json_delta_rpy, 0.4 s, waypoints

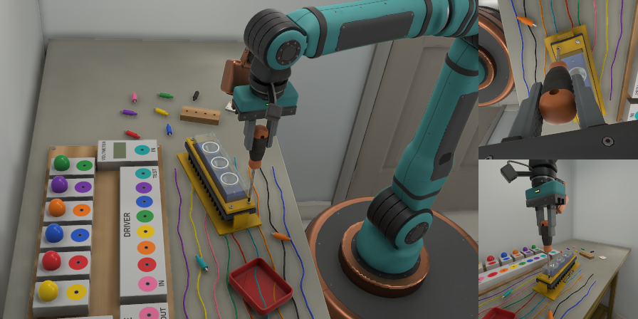R 539 190 226, 0 0 -100, 98 19 0, 30. Camera 772 1084 971, -17 -74 -65, -99 13 10

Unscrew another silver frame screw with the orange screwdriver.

{"arm": {"position": {"x": 2.2, "y": 0.8, "z": -1.1}, "rotation": {"roll": 0.0, "pitch": 0.2, "yaw": 52.4}, "grip": 0.19}}
